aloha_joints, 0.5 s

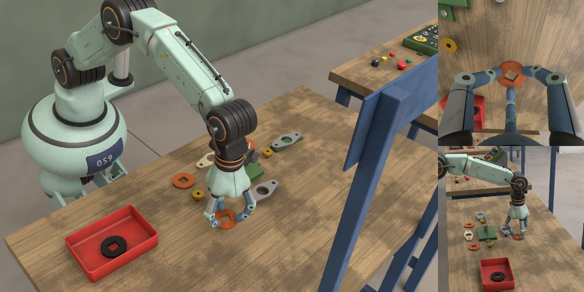R joints 9 35 66 2 68 22, 588 -95 75, 1 0 -100, 85 -52 1, 42, tips 0 -27 146, 26 15 146, -26 14 146. Torso joints 190. Base. Camera 971 -649 791, -47 63 -61, 78 62 5
[0.162, 0.617, 1.147, 0.036, 1.186, 0.379, 0.29, 0.000, -0.027, 0.146, 0.026, 0.015, 0.146, -0.026, 0.014, 0.146, 0.190, 0.000, 0.000, 0.000]

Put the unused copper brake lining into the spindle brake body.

[0.055, 0.430, 1.286, 0.015, 1.235, 0.303, 0.19, 0.000, -0.012, 0.139, 0.005, 0.003, 0.136, -0.005, 0.003, 0.136, 0.190, 0.000, 0.000, 0.000]
